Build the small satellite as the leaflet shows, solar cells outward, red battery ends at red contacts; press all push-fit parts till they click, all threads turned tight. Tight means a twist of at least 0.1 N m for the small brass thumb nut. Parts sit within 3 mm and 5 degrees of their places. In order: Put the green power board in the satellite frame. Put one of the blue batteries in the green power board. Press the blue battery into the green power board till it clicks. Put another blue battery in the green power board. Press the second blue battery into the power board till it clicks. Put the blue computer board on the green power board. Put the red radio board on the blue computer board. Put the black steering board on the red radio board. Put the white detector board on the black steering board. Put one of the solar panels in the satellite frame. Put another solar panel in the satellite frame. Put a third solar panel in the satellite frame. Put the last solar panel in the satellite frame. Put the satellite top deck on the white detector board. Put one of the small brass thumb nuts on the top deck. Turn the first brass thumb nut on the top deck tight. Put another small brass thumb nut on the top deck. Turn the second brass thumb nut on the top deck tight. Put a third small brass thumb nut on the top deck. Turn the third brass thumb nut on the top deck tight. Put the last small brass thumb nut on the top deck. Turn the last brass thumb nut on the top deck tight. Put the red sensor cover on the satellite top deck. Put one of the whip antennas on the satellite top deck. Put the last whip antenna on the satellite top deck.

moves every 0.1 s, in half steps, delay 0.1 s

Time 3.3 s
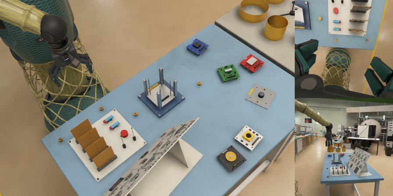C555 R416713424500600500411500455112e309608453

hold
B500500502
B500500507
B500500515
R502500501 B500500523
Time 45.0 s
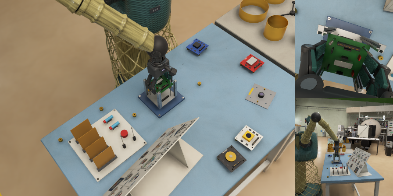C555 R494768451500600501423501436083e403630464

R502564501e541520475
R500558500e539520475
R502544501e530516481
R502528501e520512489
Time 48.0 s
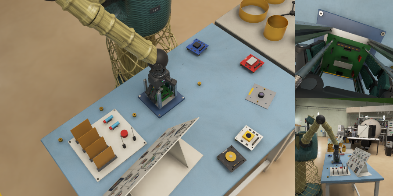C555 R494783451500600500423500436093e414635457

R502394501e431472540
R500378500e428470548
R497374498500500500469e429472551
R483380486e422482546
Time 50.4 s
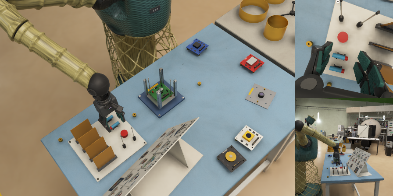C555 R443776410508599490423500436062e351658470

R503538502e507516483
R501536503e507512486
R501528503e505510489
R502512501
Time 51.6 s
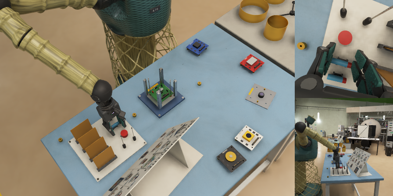C555 R444785411509599490424500435049e352661466

R500500500500500500490
hold
hold
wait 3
R502478501
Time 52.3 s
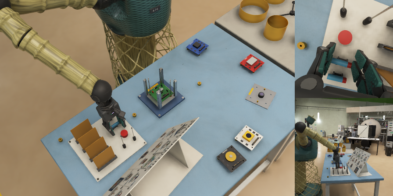C555 R444785411509599490424500435049e352661466

R503454502
R510426507e488476528
R517408514e490470532
R532398527501500503500e504456529
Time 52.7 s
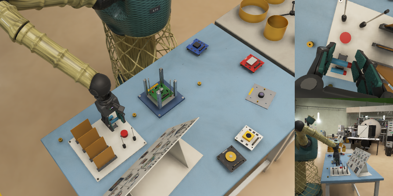C555 R445774411509599490424500435049e350658470

R548398540504500505500e520446524
R568412553505500503500e540442513
R580428564507500505500e554440506
R587446571507500505500e566440499
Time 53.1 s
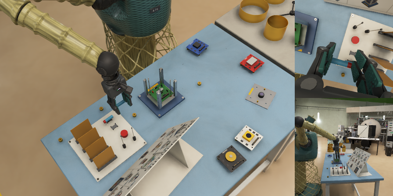C555 R456754421506599492424499436049e354647475

R592456575508500503500e573446496
R593460576508500503500e578448495
R592462575507500505500e580450496
R587466574507500505500e577456497
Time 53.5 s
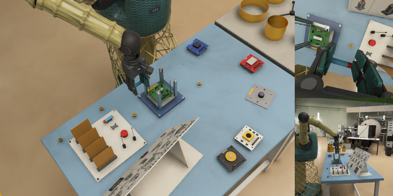C555 R477743438502600496423499436049e375631475

R584476569506500502500e574462497
R570504557506500502500e571474488
R553532543
R532544524
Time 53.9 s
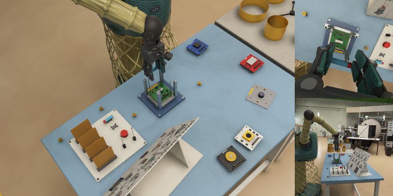C555 R491742450499600499423499436049e387625475

R513542509
R502524504501500498500
R499508502
hold
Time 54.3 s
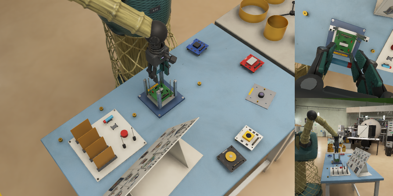C555 R493749452500600500423500436049e395625472

hold
R502518501
R500538500e515512481
R500558500e524518473
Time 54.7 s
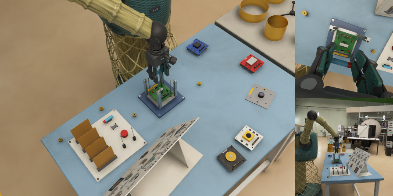C555 R493753452500600500423500436049e397626470

R500570500e532518471
R501574503e539518471
R501572503
R500558500
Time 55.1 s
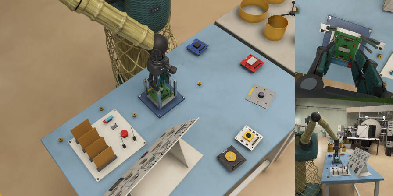C555 R493767452499600500423500436049e403629465

R500542500
R499528502
R501520503
R502510501
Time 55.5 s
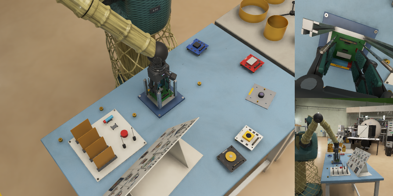C555 R493775452500600500423500436049e409631461

hold
hold
R500500500
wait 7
R500500500500500500510
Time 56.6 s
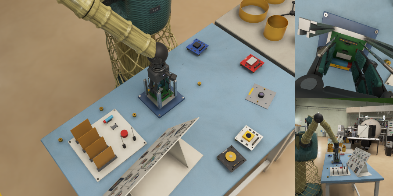C555 R493776452500600500423500436049e410632461

R500500500500500500508
hold
hold
R502496501
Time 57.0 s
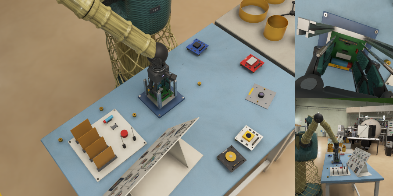C555 R493776452500600500423500436057e410632461

R502488501
R502484501
R501488503
hold
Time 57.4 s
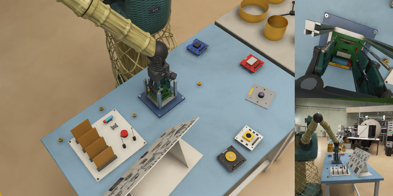C555 R493774452500600500423500436057e409631462

hold
R500500500500500500477
R500500500
hold
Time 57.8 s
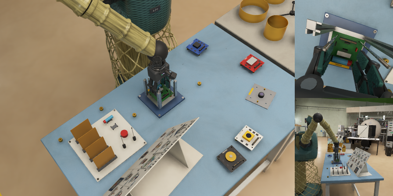C555 R493774452500600500423500436051e409631462

hold
R502502501
R502508501
R500512500
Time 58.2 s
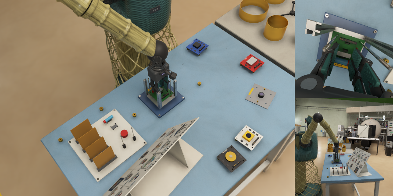C555 R493774452500600500423500436034e409631462

R500514500
R500516500
hold
R500508500
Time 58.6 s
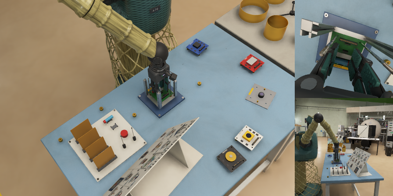C555 R493776452499600500423500436034e411631461

R500504500
R500498500
hold
hold
R499494502
